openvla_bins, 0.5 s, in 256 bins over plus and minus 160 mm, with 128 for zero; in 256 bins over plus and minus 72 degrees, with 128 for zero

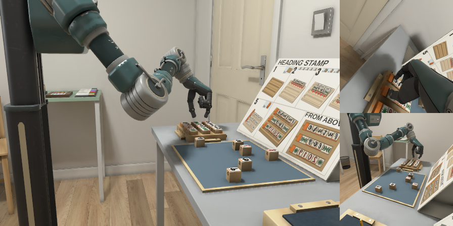R 112 4 986, 0 100 -6, 98 2 20, 17, tips 15 24 125, 15 70 126, 7 43 74, -10 40 66, -21 39 60. Base. Camera 263, 0 -98 -20

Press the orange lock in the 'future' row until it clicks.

127 126 128 110 129 120 45 128 128 128 128 128 128 128 128 128 128 128 128 128 128 128 128 128 128
